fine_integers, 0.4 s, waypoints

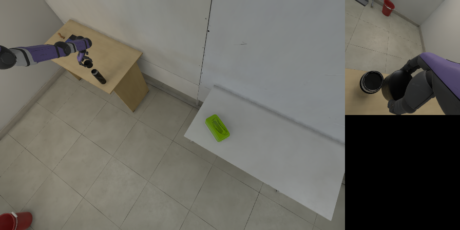R 259 -375 267, -6 -12 -99, 48 87 -14, 62, tips 16 6 123, 24 83 123, 7 83 123, -8 29 68, -17 31 60. Base. Camera -1037 -20 1440, 25 -25 -94, -85 -52 -8
25863,-37500,26669,-7703,-30074,2128,6193,1585,614,12269,2398,8305,12287,670,8309,12291,-814,2881,6801,-1662,3109,5967,0,0,0

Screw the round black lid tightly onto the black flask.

23972,-36756,25944,-7464,-30143,2004,4694,1571,1223,12164,2383,7771,12295,685,7692,12196,-832,2878,6612,-1620,3065,6139,-3,0,0
